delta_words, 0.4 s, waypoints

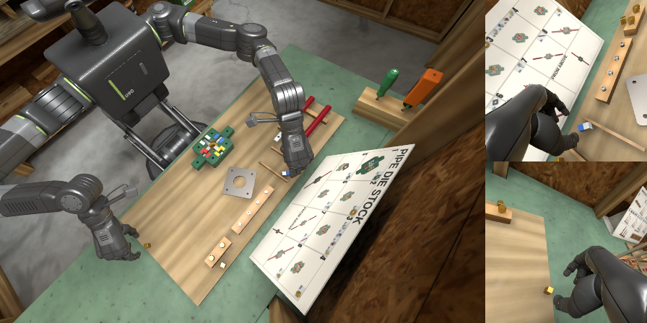R -373 655 46, 0 100 0, 27 0 -96, 22, tips 15 22 125, 15 73 126, 6 44 74, -10 41 66, -22 39 60. L 76 660 268, 0 100 0, -25 0 97, 20, tips 15 -23 125, 15 -71 126, 6 -44 75, -10 -40 67, -22 -39 60. Base. Camera 742, -9 91 40, 99 10 0

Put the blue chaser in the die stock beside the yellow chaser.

R right 0 close 1t500500500i500500500m500500500l500500500 L right 2 down 43 ccw 1 close 13t500491500i500509500m500500500r500500500l500501501 B500500500
